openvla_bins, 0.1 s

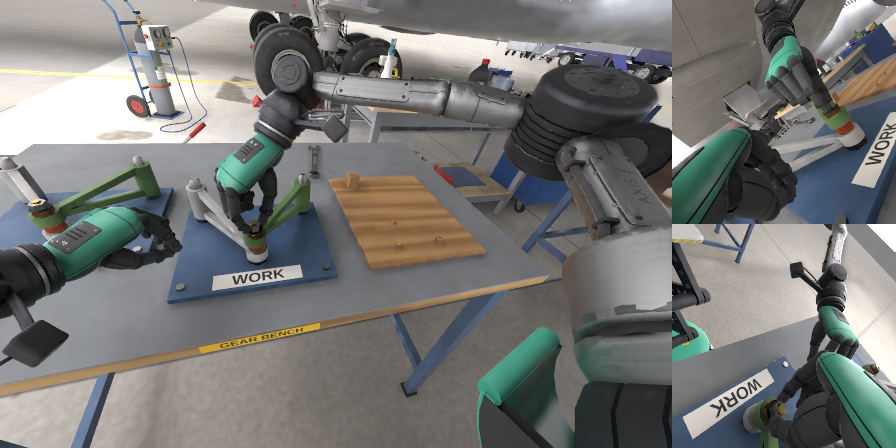R -137 -2 419, -9 76 64, -73 39 -56, 6, tips 15 32 124, 15 61 125, 7 44 70, -10 40 62, -21 40 56. L -266 39 403, 14 28 95, -38 90 -21, 0, tips 15 -41 123, 21 -51 125, 4 -50 125, -12 -51 122, -27 -53 110. Base. Head -31 30. Camera 371, 11 -76 -64

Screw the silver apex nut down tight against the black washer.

128 129 127 123 160 155 0 128 128 128 128 128 128 128 128 128 128 128 128 128 128 128 128 128 128 128 128 128 0 128 128 128 128 128 128 128 128 128 128 128 128 128 128 128 128 128 128 128 128
